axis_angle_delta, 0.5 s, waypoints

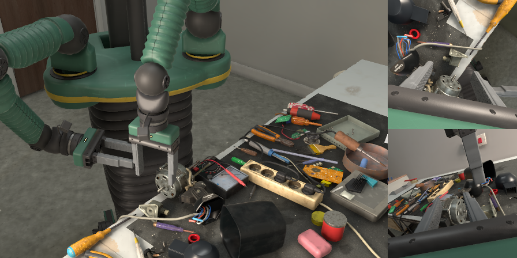R 311 -88 131, 47 88 -12, 87 -48 -13, 45. L 420 -49 142, -3 -2 -100, -66 -75 3, 79. Camera 1252 -207 796, -81 25 -53, 30 95 -1

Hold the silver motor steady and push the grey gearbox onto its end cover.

right position: 1.6 -4.7 -5.3; rotation: 0.58 0.40 -0.70 34.3
left position: -0.8 -3.2 -6.8; rotation: -0.04 -0.07 -1.00 4.8
